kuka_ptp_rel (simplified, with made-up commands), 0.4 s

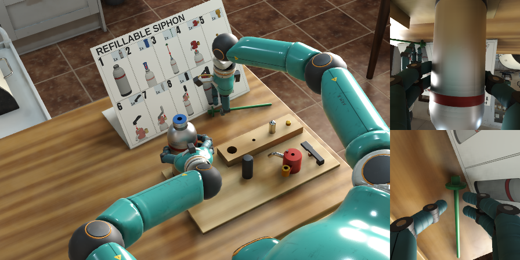R joints 85 63 -84 50 -81 69 -138, 615 -468 880, 14 -5 -99, 79 -60 14, 22, tips 0 -20 145, 12 19 146, -12 19 146. L joints 101 13 -92 87 18 -56 7, 537 -232 959, 74 -51 -44, 56 83 -1, 64, tips 0 45 145, 12 -36 147, -12 -36 147. Torso joints 469. Base. Camera -118 390 1916, 50 -50 -71, -75 -66 -6

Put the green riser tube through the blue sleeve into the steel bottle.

R: PTP_REL {A1 -1.59, A2 -2.31, A3 0.36, A4 -3.92, A5 0.46, A6 -1.41, A7 -1.87}
R: GRIP(15.6)
R: SET_thumb({thumb_x 0.0, thumb_y 4.2, thumb_z 0.0})
R: SET_index({index_x 0.0, index_y -2.9, index_z 0.1})
R: SET_middle({middle_x 0.0, middle_y -3.3, middle_z -0.1})
L: GRIP(49.1)
